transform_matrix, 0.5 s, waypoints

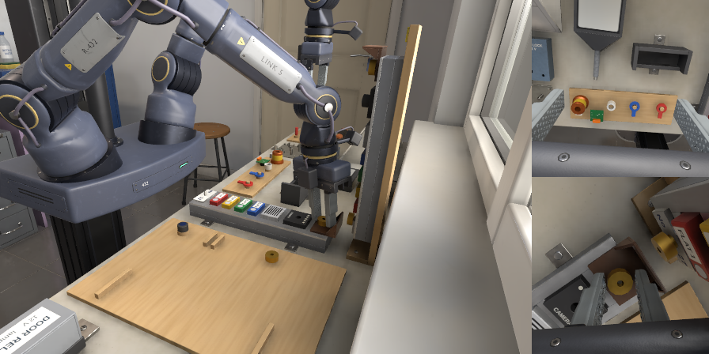R 582 -16 808, 15 0 -99, 87 -47 13, 29. L 461 245 1003, 0 0 -100, 0 -100 0, 110. Base. Camera 721 -601 1149, -38 83 -40, 90 43 3
right matrix: 0.463 0.873 0.153 0.582 0.883 -0.469 0.001 -0.016 0.073 0.135 -0.988 0.808; gripper: 0.029
left matrix: 1.000 0.000 -0.002 0.461 0.000 -1.000 0.000 0.245 -0.002 0.000 -1.000 1.003; gripper: 0.110
base: 0.000 0.000 0.000

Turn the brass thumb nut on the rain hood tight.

right matrix: -0.371 0.915 0.155 0.581 0.927 0.375 0.006 -0.016 -0.053 0.146 -0.988 0.808; gripper: 0.016
